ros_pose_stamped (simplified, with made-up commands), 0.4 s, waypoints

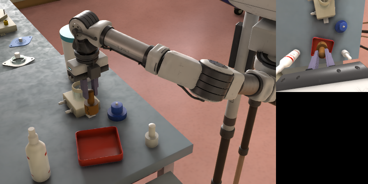R 629 -417 184, 0 -1 -100, -96 29 0, 20. Camera 1265 249 845, -64 -49 -59, -61 79 0
pose: {position: {x: 0.6289, y: -0.4173, z: 0.1844}, orientation: {x: 0.594, y: -0.804, z: 0.005, w: 0.005}}
gripper: {position: 0.0204}

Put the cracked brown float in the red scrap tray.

pose: {position: {x: 0.6587, y: -0.3715, z: 0.1307}, orientation: {x: 0.595, y: -0.804, z: 0.003, w: 0.004}}
gripper: {position: 0.0178}
